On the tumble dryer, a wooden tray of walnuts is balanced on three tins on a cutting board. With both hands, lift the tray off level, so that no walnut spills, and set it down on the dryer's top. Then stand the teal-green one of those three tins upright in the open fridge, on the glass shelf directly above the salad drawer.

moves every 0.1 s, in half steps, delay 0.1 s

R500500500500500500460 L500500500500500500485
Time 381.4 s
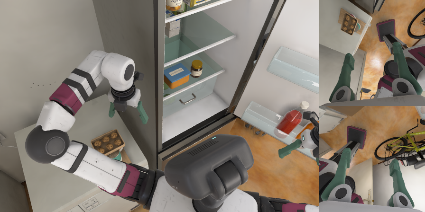C552 R614665321500600500597500477100e630613264 L476651351500600500597500477100e440608305

R498498502502500502460
R497496507507500505460 L498500502500498500500
R496492513516500510500 L495500505500494500500
R493486521523498514460 L493502505502490500500
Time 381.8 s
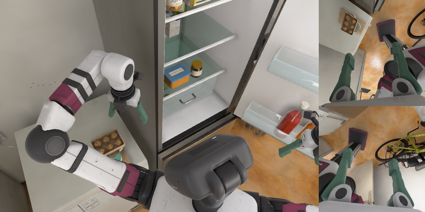C552 R613664323496600506597505477087e633616263 L475651352500600500598500479093e440608305

R490482526527498518460 L493502507502490500500
R487478529528498520468 L491502508500488498500
R483476531528496520500 L491502508500488498500
R481474532528494522500 L489504510500488500500
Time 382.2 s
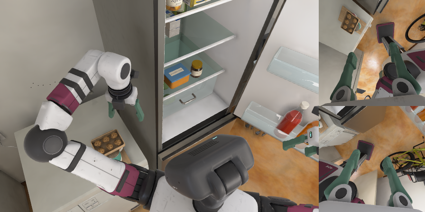C552 R610658330479593529595526484047e642627262 L473652354501600501599499489085e437610306

R477472532528494524500 L488504510500486500500
R477470532528494524500 L489504510502486500500
R475468533526492524500 L489504510502488500500
R471466533524492524500 L489502510500486498500
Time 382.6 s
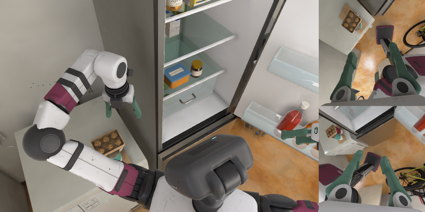C552 R605651337461580546589546497046e651640269 L470653356502600501600498500085e435612308

R468466530522492525500e525554563 L489504510500486498500
R466464530520490523500e523562577 L488504510502486500500
R465462532520488523500e512546573 L488504512502486500500
R459458533518488525500 L488506512500484498500
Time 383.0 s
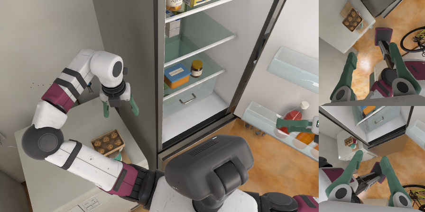C552 R598644343446565553580559510046e655652284 L468653358503600502600497509085e433614309

R453452532519488527500 L488506510500482498500
R446446531517486530500 L486506513502482498500
R440444530515484530500 L484506513502482498500
R434440531513484530500 L482506513500480498500
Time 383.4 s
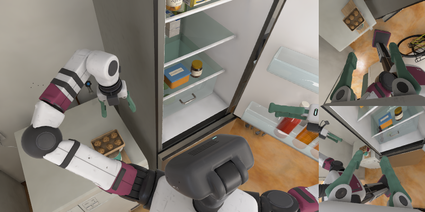C552 R586633350428545553564572526046e653659305 L465655361505600503597495523085e430617311

R428438530509484531500 L482508513500478498500
R424436529505484532500 L482508515500478498500
R421436527501486530500 L482508515500476498500
R419436524499486529500 L482508515500476498500
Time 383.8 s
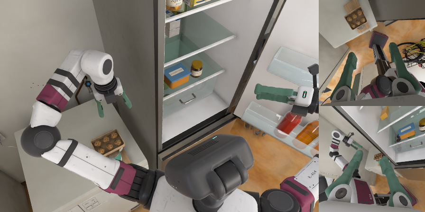C552 R570619357414524545542584535046e640660328 L461657364506600504591493540085e428620313

R416438520496486527500 L484508513502478498500
R414442518492488524500 L484508511502478498500
R414444517489490522500 L484508511500480498500
R411448515487492520500 L484508513500480498500
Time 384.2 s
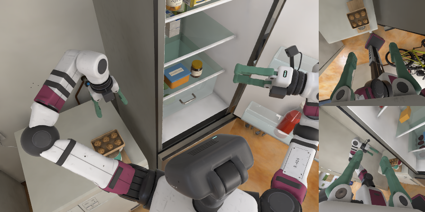C552 R547604362406509533520592532046e621656344 L457659367507600505582492557085e426623315

R411452515487494518500 L486508513499478496500
R411454513485494517500 L486510513499478496500
R409458511482496515500 L486510511500478498500
R406462510482498513500 L484508511500480498500
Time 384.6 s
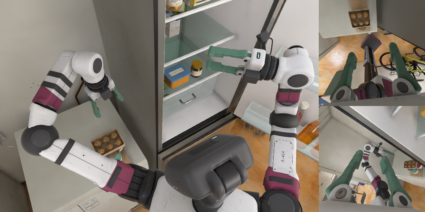C552 R529595364404503528509597522046e601650351 L454661370508600506572490569085e424626317

R406466510482500511500 L486508511500480498500
R406470508481502509500 L486510511500478498500
R406474506483504509500 L486510511502478498500
R408480505485506507500 L488508510501480496500
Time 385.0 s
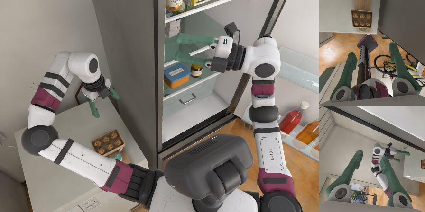C552 R504588366404500528502600507046e582644352 L451663373509599507558489581085e422630319

R419486503487506504500 L489506510499484496500
R445492501490504504500 L491504508498488498500
R474494500494504503500 L496502503500492500500
R496496503 L504500501
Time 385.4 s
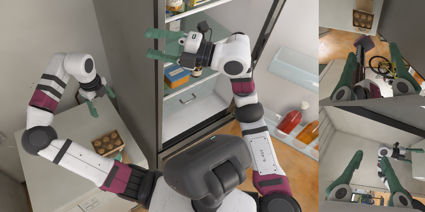C552 R492587366405501531501600500046e572640350 L448664374511599508551488585085e421632320

hold
hold
L500500500
hold
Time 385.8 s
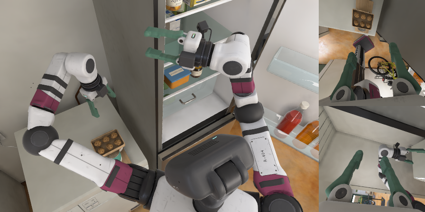C552 R493586366405500531500600500046e572640350 L449664374510599508551488585085e421632320

hold
L498500498
hold
hold
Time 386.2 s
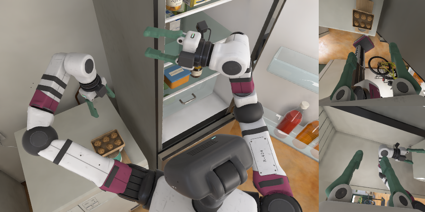C552 R493587366405500531500600500046e572640350 L449664374510599508551488585085e421632320

R500500500
L498500500500498500500
L493500505502490500500
L486502514504480497500
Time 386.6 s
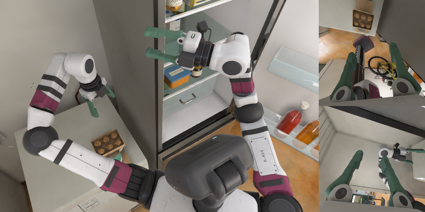C552 R493587366405500531500600500046e572640350 L448664375510599509546487588085e420633320

L480502524503470495500
L473504531505458495500
L463506535507446493500
L456508540506438489500
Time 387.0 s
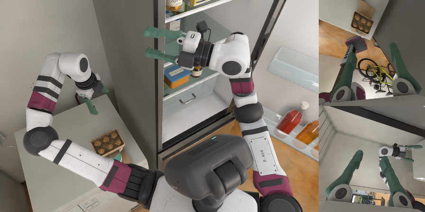C552 R493587366405500531500600500046e572640350 L442665381511598516518482597085e418637322

L447514545506428487500
L441520546504418485500e492530515
L437524547503412481500e493536517
L433532546503406479500
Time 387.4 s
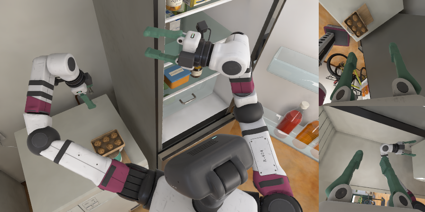C552 R493587366405500531500600500046e572640350 L429669391511596525457482588085e417644326

L430542544498400478500
L430550540496396474500
L433560536493394473500
L436570527490394475500
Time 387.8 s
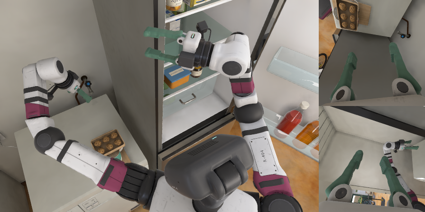C552 R493587366405500531500600500046e572640350 L412683401508595529402502521085e416654331

L441578520486396476500
L450584515484398476500
L461586507482402479500
L468588501481408483500
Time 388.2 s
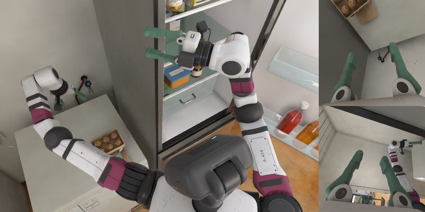C552 R492587366405500531500600500046e572640350 L402699403507597522413517454085e418664338

L477586496479412485500
L484582490480420489500
L492574489480430491500
L498566486481440493500
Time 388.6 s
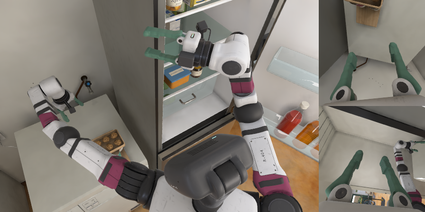C552 R492587366405500531500600500046e572640350 L398718402507599511459513410085e421671343

L502556486481450497500
L502546488486460498500
L504534489489470498500
L503522491492480499500
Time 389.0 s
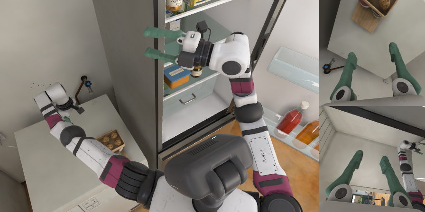C552 R493587366405500531500600500046e572640350 L399729399508600501492501400085e424675346

L501510496496490501500
hold
hold
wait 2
L502500500
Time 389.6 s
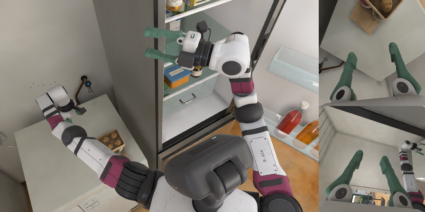C552 R493587366405500531500600500046e572640350 L399730398508600500494500400085e424676346

hold
L502498500
L502498500
hold
hold
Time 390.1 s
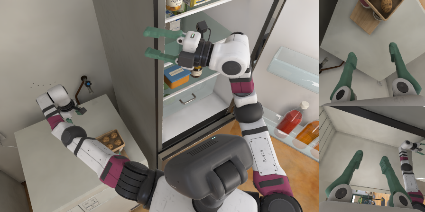C552 R493587366405500531500600500046e572640350 L399730398508600500494500400085e424676346

L500500500
R502508500e500508500 L500508500e502508502
R502520500e500520500 L502520500e500520502
R500530500e500532500 L502532500e500532502
R500540500e500542502 L500540500e500538502
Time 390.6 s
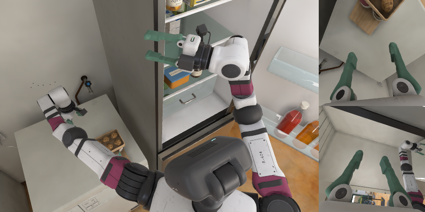C552 R493592366405500531500600500046e572644350 L399735398508600500494500400085e424680346

R500548500e500548502 L500548500e502542502
R500544500e500544502 L500544500e502540502
R500538500e500538500 L500538500e500536502
R502534498e500534500 L500532500e500536500
